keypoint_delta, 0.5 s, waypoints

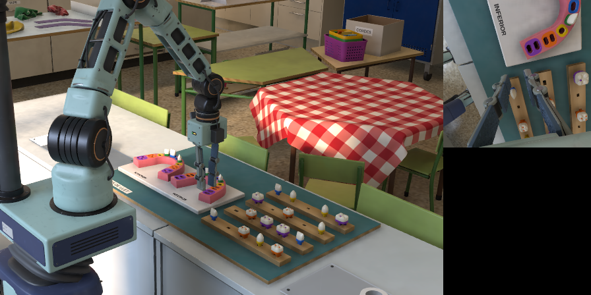R -24 766 1676, 0 100 0, 73 0 69, 28. Base. Camera 882, 1 37 93, 100 -2 0

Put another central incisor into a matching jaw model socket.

R521524441498500500500501498 B500500500
